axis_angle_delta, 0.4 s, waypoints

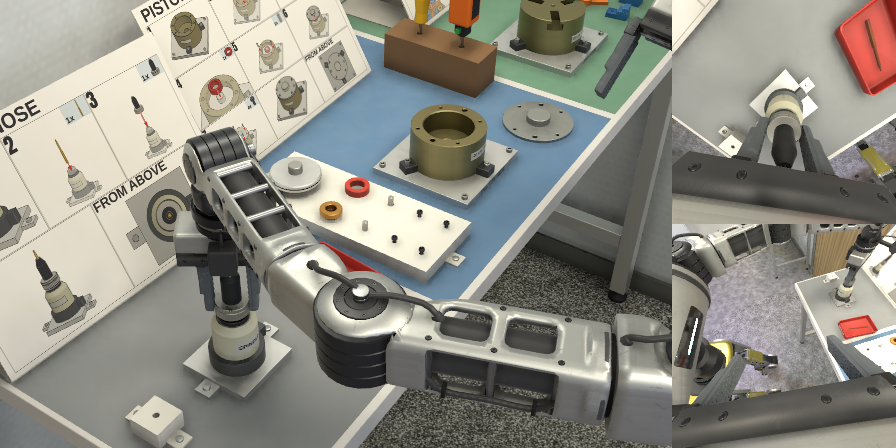R 276 -78 1197, 3 74 -67, 100 2 6, 110. L 590 286 961, 0 -1 -100, -74 -68 0, 43. Camera -112 851 1815, 53 -56 -64, -73 -68 -1

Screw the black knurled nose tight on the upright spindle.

right position: 0.0 0.0 0.0
left position: 0.0 0.0 -0.1; rotation: 0.00 0.00 -1.00 56.0; gripper: 3.0
